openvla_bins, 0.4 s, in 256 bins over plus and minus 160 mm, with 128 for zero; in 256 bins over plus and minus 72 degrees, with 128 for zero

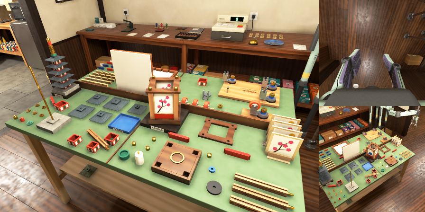R 1102 140 641, 5 83 56, 28 -55 79, 62. Base. Camera 642, -5 -83 -56

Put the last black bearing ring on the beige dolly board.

128 128 128 128 128 128 132 203 162 110
